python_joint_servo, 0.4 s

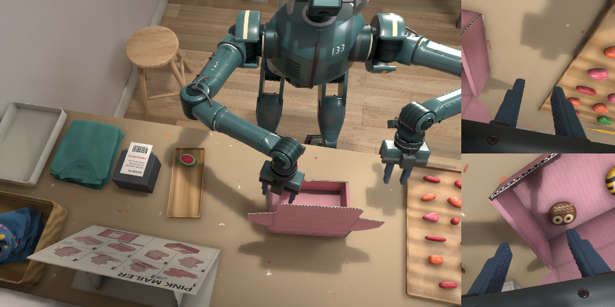R joints 102 23 -90 83 -89 94 -103, 534 -89 116, 17 -4 -98, 29 96 1, 68. L joints 114 57 -97 117 -94 84 -120, 472 232 142, 42 1 -91, 1 100 1, 33. Torso joints 246. Base. Camera 892 -121 1114, -43 -11 -90, -10 99 -7
right.servo_j([1.784, 0.399, -1.562, 1.450, -1.559, 1.637, -1.794])
right.gripper.move(0.068)
left.servo_j([1.993, 0.995, -1.696, 2.041, -1.637, 1.465, -2.102])
left.gripper.move(0.033)
torso.move(0.246)
base.move(0.000, 0.000, 0.000)

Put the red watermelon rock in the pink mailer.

right.servo_j([1.816, 0.647, -1.580, 1.578, -1.512, 1.692, -1.516])
left.servo_j([1.993, 0.995, -1.697, 2.042, -1.638, 1.464, -2.101])
